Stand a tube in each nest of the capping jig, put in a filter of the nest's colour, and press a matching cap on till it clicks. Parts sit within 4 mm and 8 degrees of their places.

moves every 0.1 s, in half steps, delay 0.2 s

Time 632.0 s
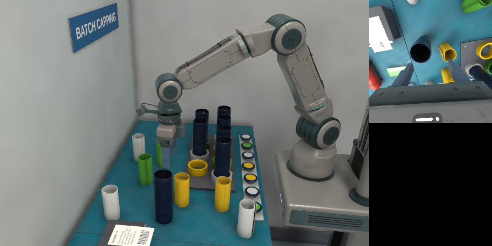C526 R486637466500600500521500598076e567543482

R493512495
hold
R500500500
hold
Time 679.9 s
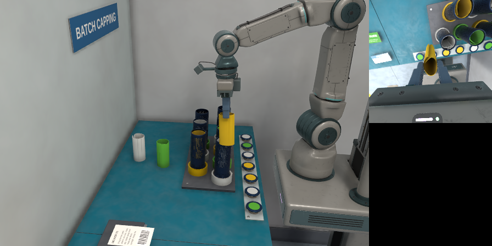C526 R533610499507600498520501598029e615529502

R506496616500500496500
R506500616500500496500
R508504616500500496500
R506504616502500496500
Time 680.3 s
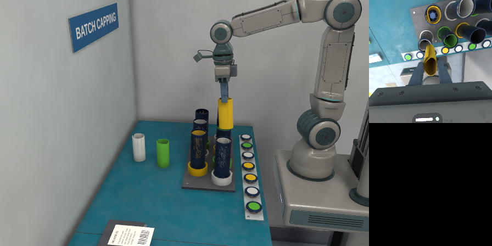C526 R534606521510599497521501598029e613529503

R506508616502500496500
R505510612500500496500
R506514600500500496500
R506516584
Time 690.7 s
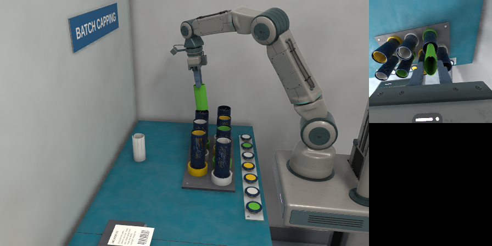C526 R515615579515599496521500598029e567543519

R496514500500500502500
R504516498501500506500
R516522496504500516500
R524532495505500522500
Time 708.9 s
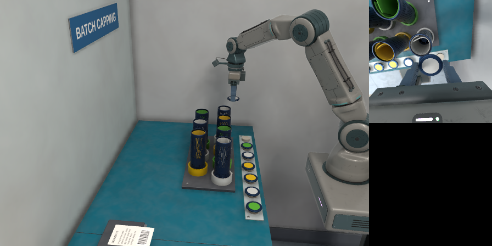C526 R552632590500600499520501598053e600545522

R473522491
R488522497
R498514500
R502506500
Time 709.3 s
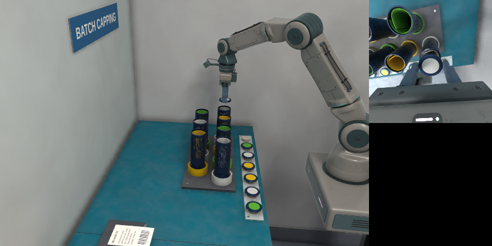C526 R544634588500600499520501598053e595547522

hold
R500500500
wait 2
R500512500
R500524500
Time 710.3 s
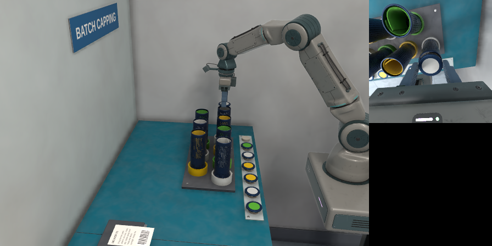C526 R544638588500600499520501598053e594548523

R500502500
hold
hold
hold
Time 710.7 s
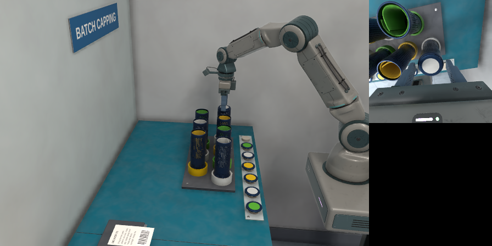C526 R544642587500600499520501598066e592550522

hold
R500486500
R502476500500500500460
R502478500
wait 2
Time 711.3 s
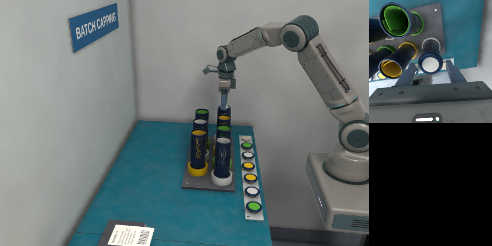C526 R544640587500600499520501598061e593549522

hold
R500508500
R500518500
R500524500
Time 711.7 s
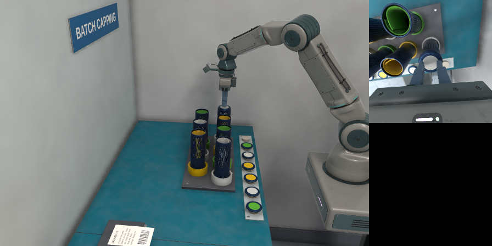C526 R544639587500600499520501598026e593549522

R500522500
R500518500
R500522500
R500524500
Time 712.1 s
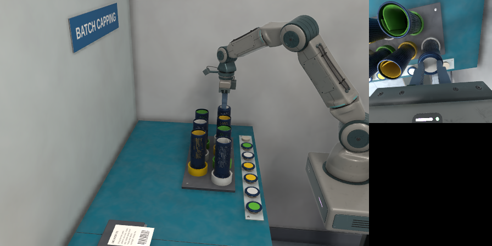C526 R544642587500600499520501598026e592549522

hold
hold
R500508500
R502492498
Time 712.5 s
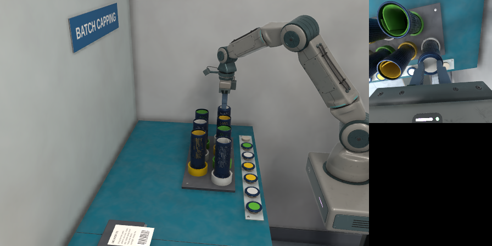C526 R544642587499600500520500598026e592549522

R507470491
R516454480500500500540
R531462460500500500540
R547484440500500500533
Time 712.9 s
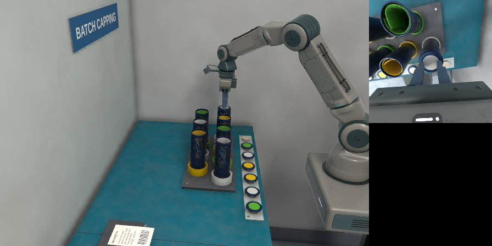C526 R545638586500600499520501598026e593548522

R559508424
R566524415
R565548418
R557566425
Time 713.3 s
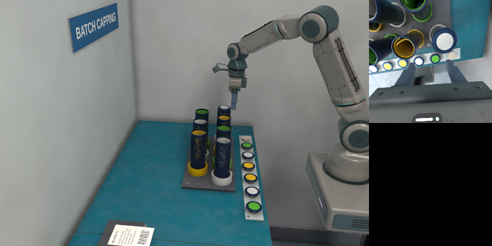C526 R554636574500600500520500598067e603540514

R547586438
R535598454
R524608467
R517610478
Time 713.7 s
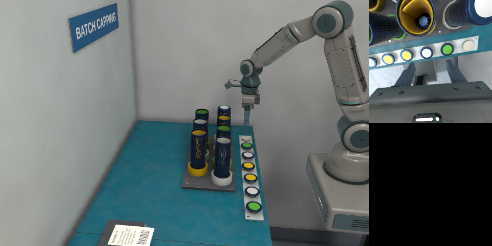C526 R565650560500600500520500598067e611536509

R510602487
R505586493
R502560498
R502538500
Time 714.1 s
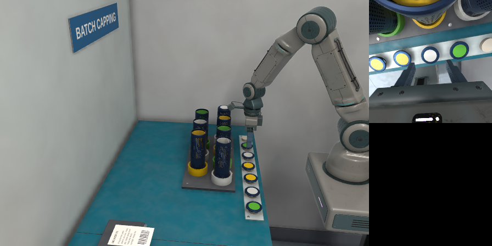C526 R568671556500600499521501598067e602541513

R500518500
hold
hold
hold
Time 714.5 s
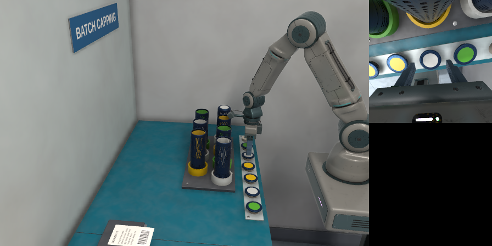C526 R568679556500600499521501598067e596545517

hold
R500510500
R500522500
R500530500
R500528500
R500520500
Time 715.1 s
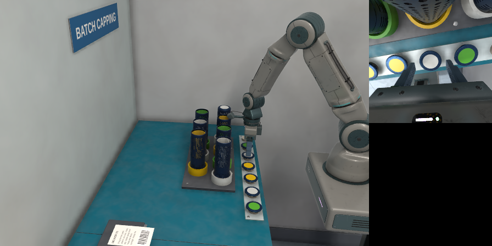C526 R568680556500600499521500598067e595546518

hold
hold
hold
R498500500500500500482
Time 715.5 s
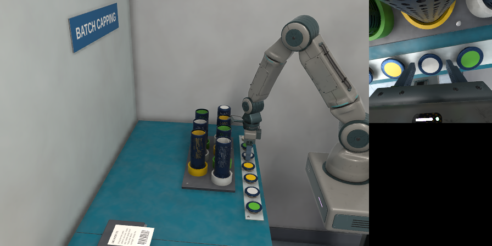C526 R568685556500600499521501598067e593549521

hold
hold
hold
hold
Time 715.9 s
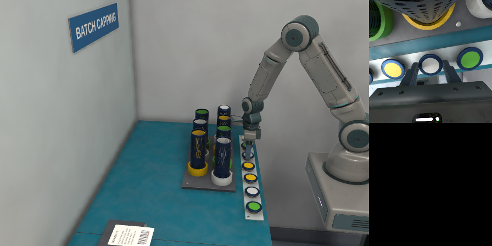C526 R568685556500600499521501598053e592549521

R500500500500500500494
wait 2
R502486500
R502468500e513482476
R500436498
R498412498
R496392500
R494386501
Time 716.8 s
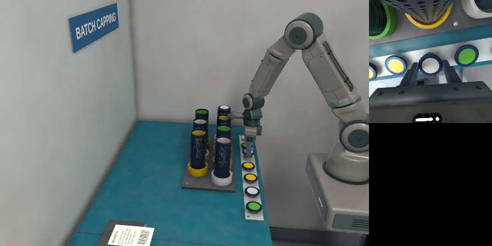C526 R568679556500600499521501598053e595545517

R484384500
R476388499
R458394499
R443402499
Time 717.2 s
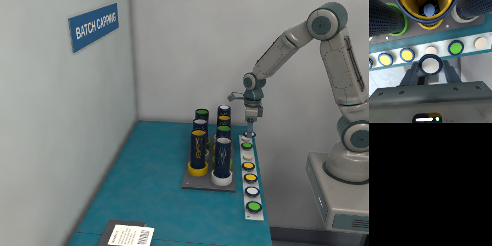C526 R567656555500600500521501598053e609537508

R423420497
R407438497
R393462497
R385480496
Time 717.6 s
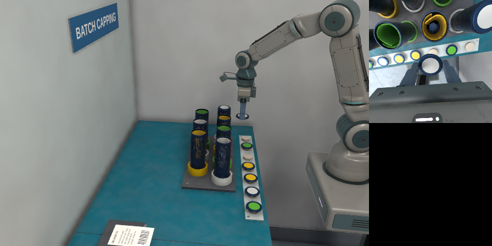C526 R556636555500600500521500598053e614534505

R383496496
R385502496
R399510498e422548503
R417514498e434546502
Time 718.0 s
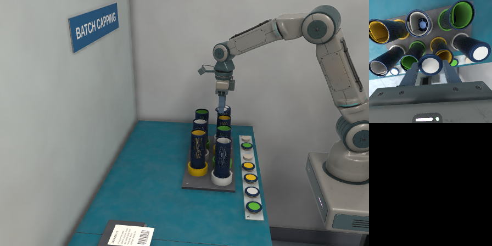C526 R534631554501600499520501598053e600541506

R445520499e456534503
R470518500
R490512501
hold
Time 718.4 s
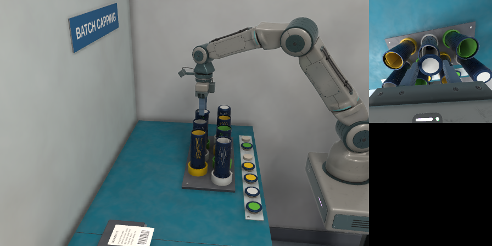C526 R517634554501600499520501598053e587550507

hold
hold
R498512498
R498524496
R498534496
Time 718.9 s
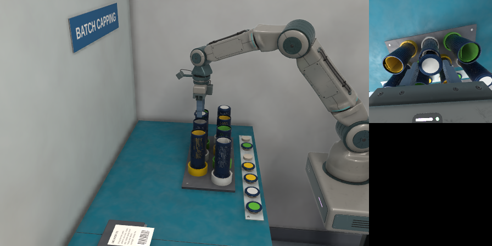C526 R515635554500600499520501598053e585551507

R500532498
R500522500
R500510502502500500513
hold
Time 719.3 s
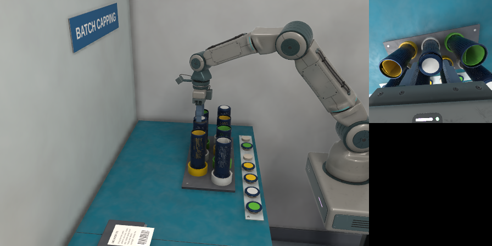C526 R515641553500600499520501598053e584552507

R500500500500500500500
hold
hold
hold
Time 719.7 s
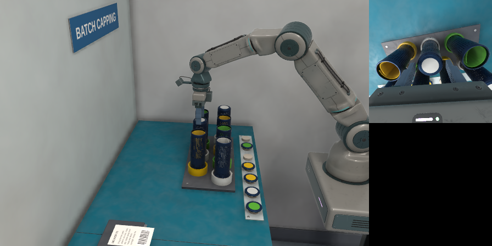C526 R515642553500600500520500598066e583552507

R502486500
R502476500500500500460
R502478500
hold
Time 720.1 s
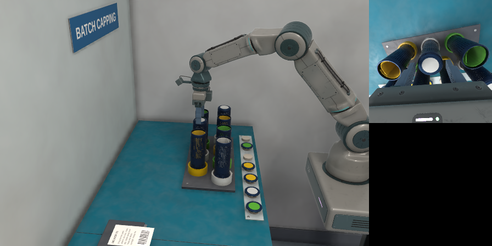C526 R515642553500600499520500598066e584552507

R498498500
R498500500
R500508500
R500520500
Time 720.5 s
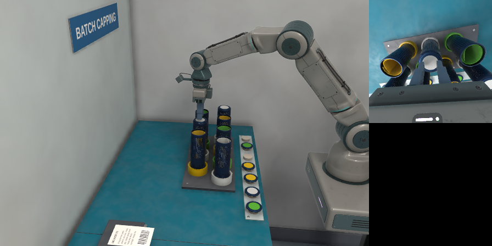C526 R515639553500600500520500598026e585551507

R500524500
R500522500
R502518500
R500522500
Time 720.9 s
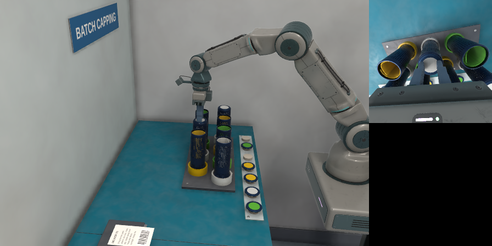C526 R515642553500600500520500598026e584552507

hold
R500522500
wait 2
R500508500
R504494498
R513480490
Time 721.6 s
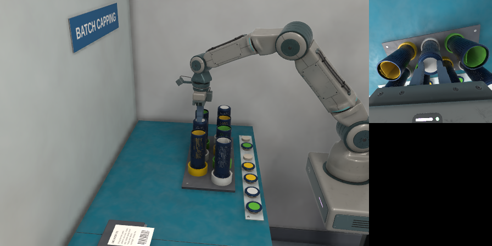C526 R515642553500600500520500598026e584552507

R529466476
R551466458
R569476441500500500540
R582484432500500500540
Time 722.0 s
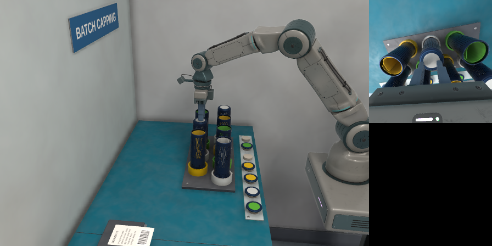C526 R518639551500600500521500598026e587549506

R588490429500500500524
R590496427
R588502427
R586514429
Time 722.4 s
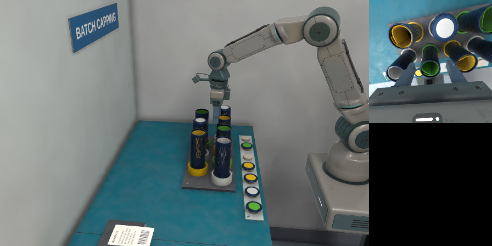C526 R530635540500600500521500598068e603539499

R582530432
R575552439
R564568446
R549586458
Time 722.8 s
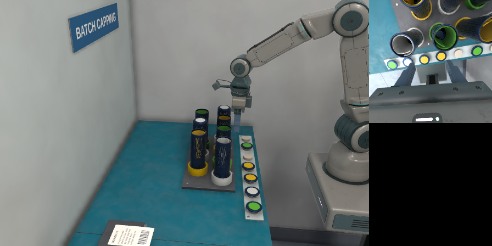C526 R550637524499600500521500598068e620532497

R537598469
R526608479
R516610486
R509598493
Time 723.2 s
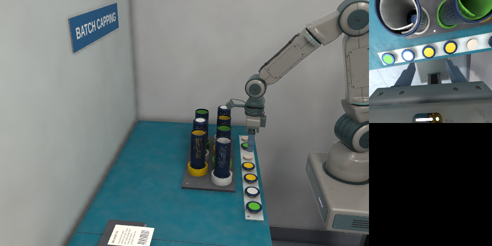C526 R560651516500600500521500598068e620532495

R504582498
R502558500
R500536500
R498516500
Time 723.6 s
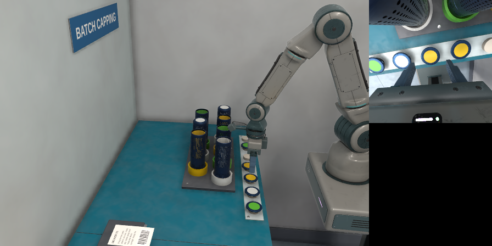C526 R563672513500600500521500598068e604538495

hold
R500500500
hold
hold
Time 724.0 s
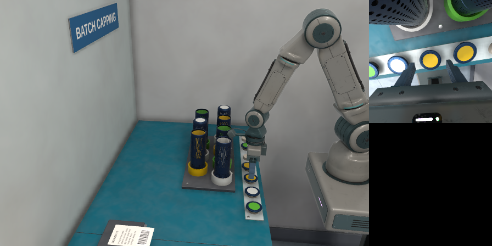C526 R563678513500600500521500598068e599541496

R500512500
R498522500
R498530500
R498528500
R500518500
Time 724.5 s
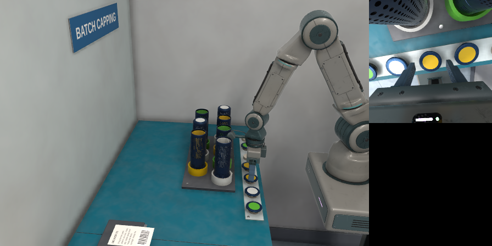C526 R563681513500600500521500598068e597542497

R500508500
hold
hold
R500500500500500500482
hold
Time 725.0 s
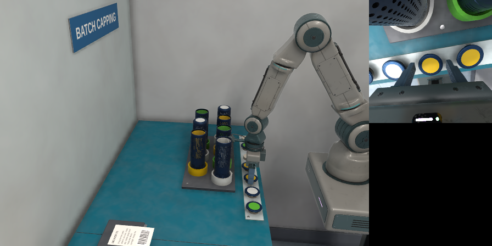C526 R563685513500600500521500598068e593544498

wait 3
R500500500500500500494
hold
hold
R500486500
R500468500e528482481
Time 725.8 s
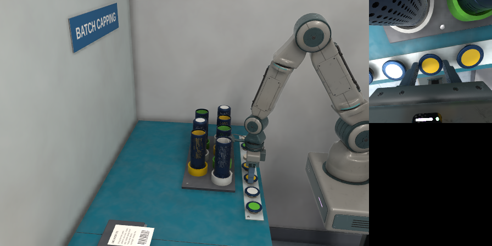C526 R563685513500600500521500598053e593544498

R500436500
R500412500
R498392502
R494386503
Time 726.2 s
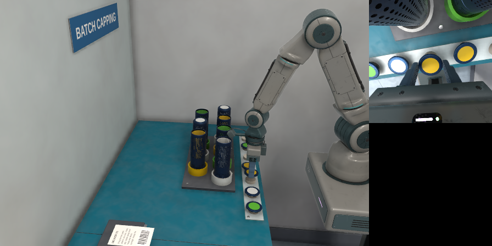C526 R563676513500600500521500598053e599541495

R485384506
R473388509
R459394513
R444402517
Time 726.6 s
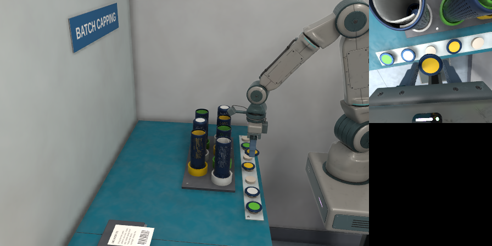C526 R561653514500600500521500598053e619533494

R426418521
R411440527
R397464531
R389482532
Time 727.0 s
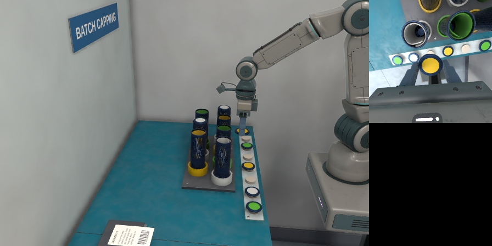C526 R549635517500600500521500598053e624531495

R387494532
R389502532
R401510530
R418516524
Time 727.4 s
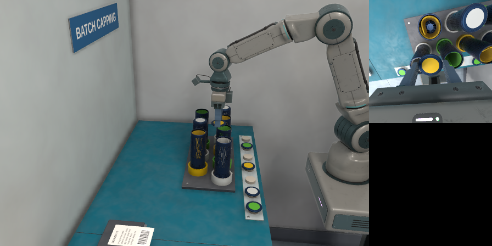C526 R527631524501600499521500598053e606537494

R448518516
R473518507
R490512503
hold
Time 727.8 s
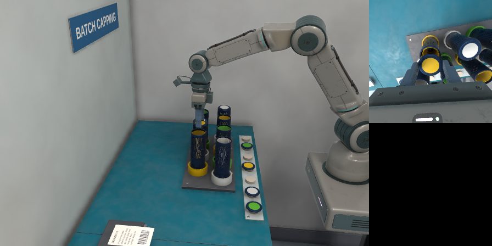C526 R513634528500600499521500598053e591546496

hold
hold
R500512500
R500526500
R500534498e485510492
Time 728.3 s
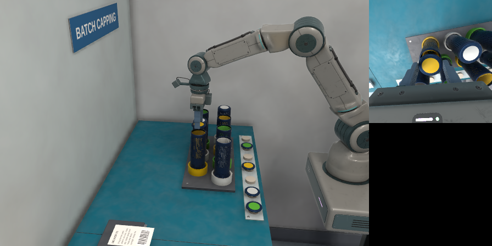C526 R512635528500600500521500598053e589547496

R500532500
R500522498
R500510500500500500513
hold
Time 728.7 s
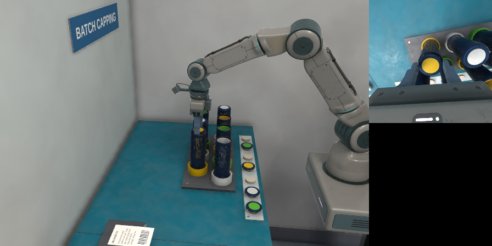C526 R512642528500600500521500598053e587548495

R500500500
hold
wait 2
R500486500
R502474500500500500460
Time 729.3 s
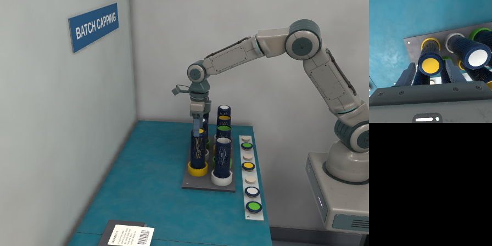C526 R512642528500600499521500598066e586549496

R502476500
hold
hold
R498502500
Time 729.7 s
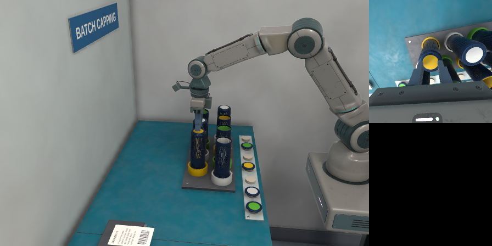C526 R512639528500600499521501598026e588548496

R500510500
R500518500
R500524500
R500522500
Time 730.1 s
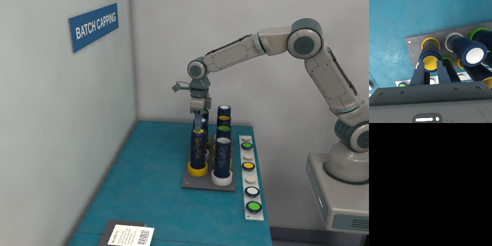C526 R512639528500600500521500598026e587548496

R500518500
R500520500
hold
hold
